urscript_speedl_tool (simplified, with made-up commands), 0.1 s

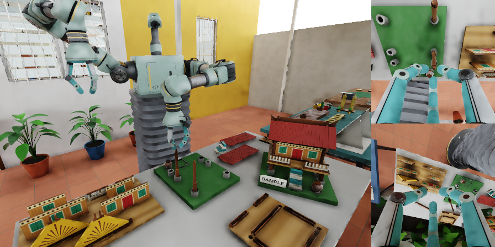R -345 90 644, 0 100 0, 90 0 43, 29, tips 0 -23 147, 20 11 147, -20 11 147. L -47 335 691, 2 100 -1, -38 0 -92, 21, tips 0 18 146, 16 -9 147, -16 -9 146. Base. Camera 530, -1 33 94, 100 2 0

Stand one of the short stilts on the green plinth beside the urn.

right: speedl(in_tool([0.000, 0.000, 0.000, 0.00, 0.00, 0.00]), a=5)
right: rq_move(202)
right: set_thumb([0.000, 0.000, 0.000])
right: set_index([0.000, 0.000, 0.000])
right: set_middle([0.000, 0.000, 0.000])
left: speedl(in_tool([0.093, -0.130, -0.049, -0.01, 0.01, 0.06]), a=5)
left: rq_move(198)
left: set_thumb([0.000, 0.012, 0.000])
left: set_index([0.010, -0.005, 0.000])
left: set_middle([0.000, 0.000, 0.000])
set_base([0.000, 0.000, 0.00])
